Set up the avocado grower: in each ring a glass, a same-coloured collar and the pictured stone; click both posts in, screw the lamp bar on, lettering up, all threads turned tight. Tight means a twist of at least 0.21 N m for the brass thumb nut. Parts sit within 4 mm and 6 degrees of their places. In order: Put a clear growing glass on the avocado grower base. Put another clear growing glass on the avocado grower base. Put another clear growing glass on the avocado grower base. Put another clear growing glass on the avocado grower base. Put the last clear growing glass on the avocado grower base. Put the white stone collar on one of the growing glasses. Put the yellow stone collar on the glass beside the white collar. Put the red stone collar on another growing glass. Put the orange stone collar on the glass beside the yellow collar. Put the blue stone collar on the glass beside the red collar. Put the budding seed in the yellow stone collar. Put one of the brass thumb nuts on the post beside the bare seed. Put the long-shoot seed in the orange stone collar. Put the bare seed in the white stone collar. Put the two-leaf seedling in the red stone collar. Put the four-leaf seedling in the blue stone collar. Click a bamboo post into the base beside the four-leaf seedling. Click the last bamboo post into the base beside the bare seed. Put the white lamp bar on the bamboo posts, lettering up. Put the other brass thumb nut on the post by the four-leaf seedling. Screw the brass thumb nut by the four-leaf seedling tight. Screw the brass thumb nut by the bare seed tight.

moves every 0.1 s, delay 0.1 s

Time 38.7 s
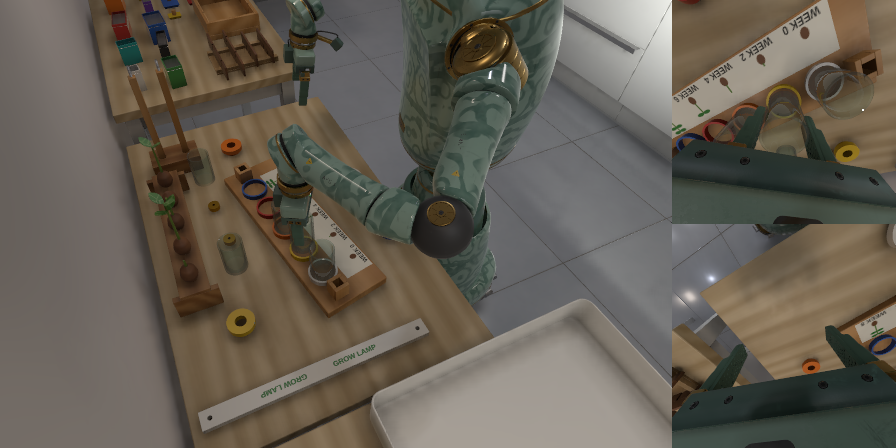C549 R475672516485599497519499402110e485603589 L481684404499600499490499401051e538628359

hold
L500501500
L500502500
L500504501
L501505500
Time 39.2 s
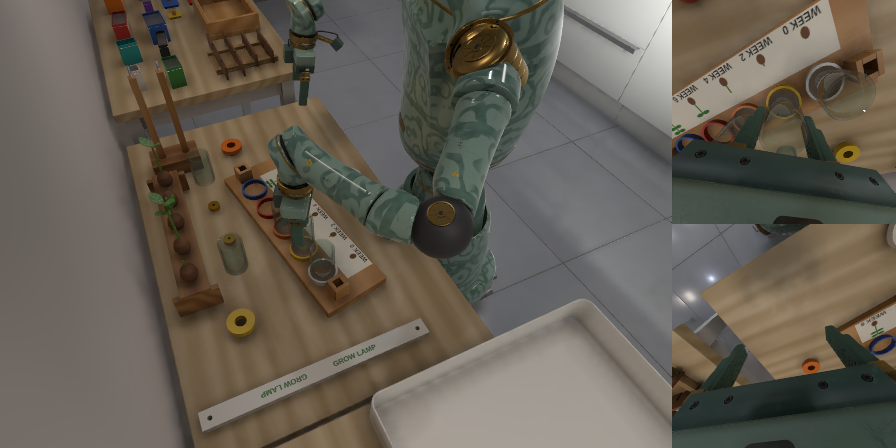C549 R475672516485599497519499402110e485603589 L481685404499600499490499401051e538628360

L501505500
L500504500
L500504501
L501504500
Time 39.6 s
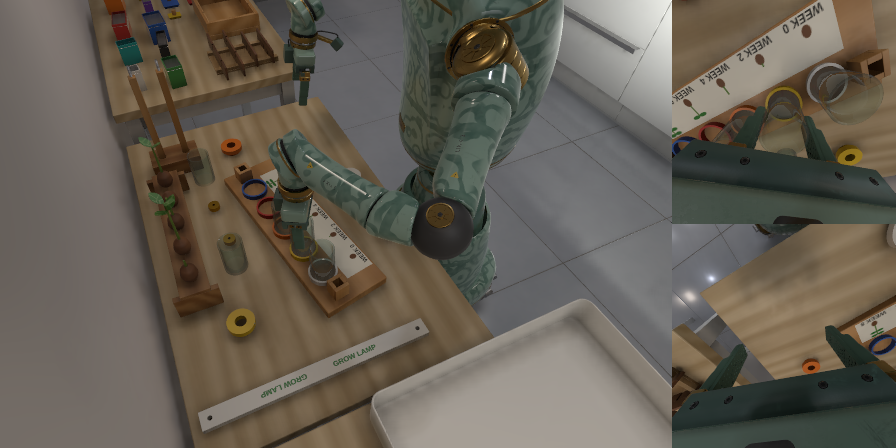C549 R475672516485599497519499402110e485603589 L481687404499600499490499401051e538629360

L501504500
L500503500
L500502500500500500511
hold
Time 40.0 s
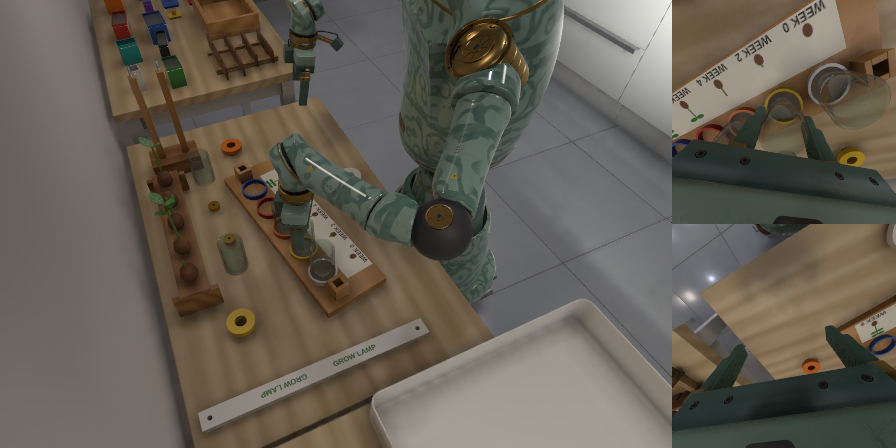C549 R475672516485599497519499402110e485603589 L481689404499600499490499401056e538630360

hold
hold
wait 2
L501490500
L500479500
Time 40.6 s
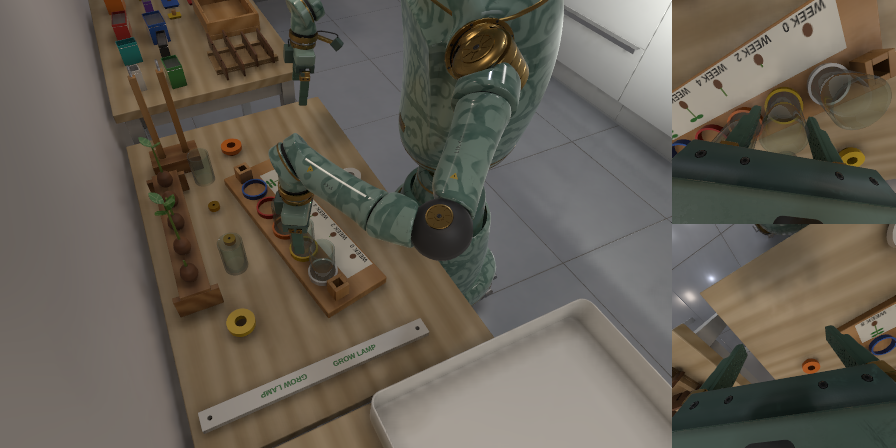C549 R475672516485599497519499402110e485603589 L481687404499600499490499401062e538630360

L499468500
L495464500500500500516
L478472497
L459484493
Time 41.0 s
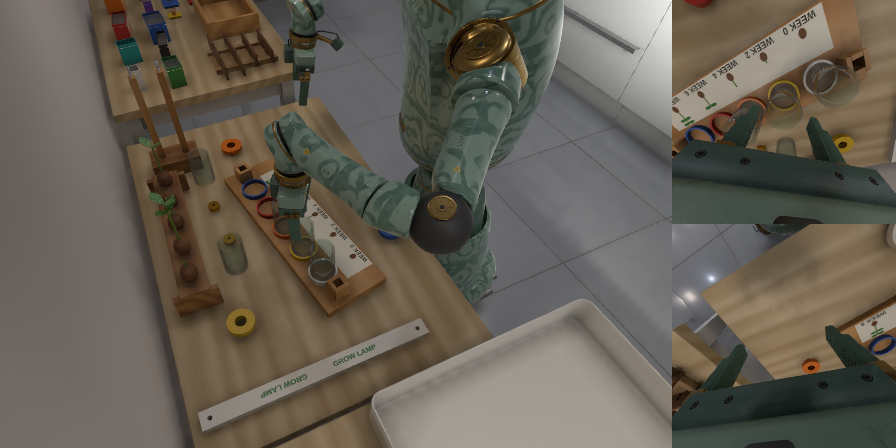C549 R475672516485599497519499402110e485603589 L477675403499600499490499401078e535624360

L447495491
L444500490
L445502490
L449503491
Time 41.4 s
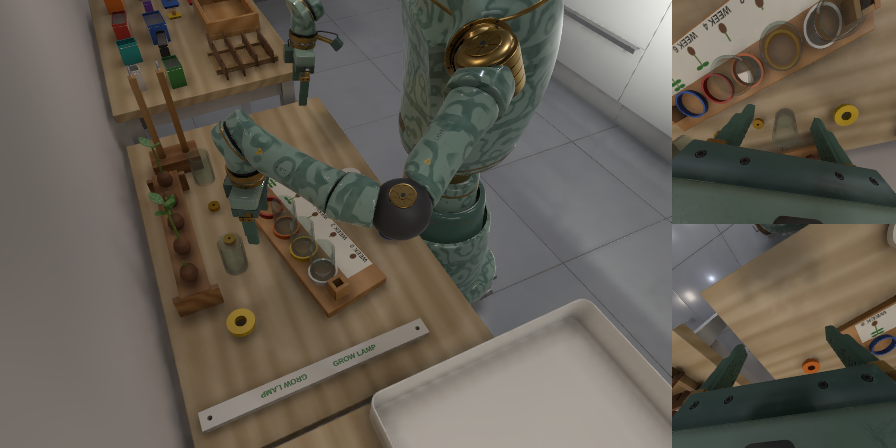C549 R475672516485599497519499402110e485603589 L455674399501600500490500401078e520626369

L463508494500500501500
L479513497
L492510498
hold
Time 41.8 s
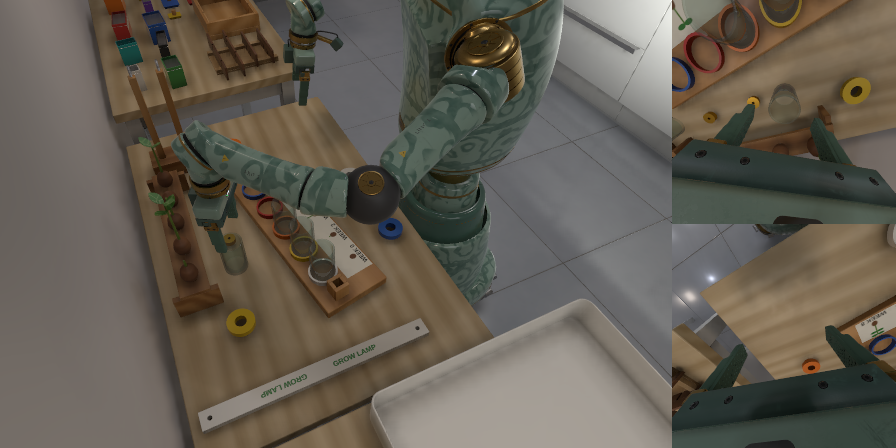C549 R475672516485599497519499402110e485603589 L444678397501600500490500401078e513628376

hold
hold
L501507500
L501515500
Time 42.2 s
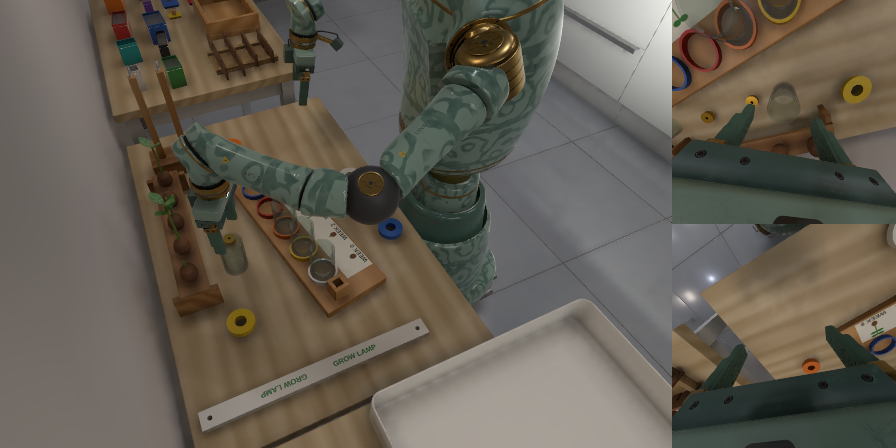C549 R475672516485599497519499402110e485603589 L444679397500600500490500401078e513629376

L500523501
L500528501
L501528500
L501523499
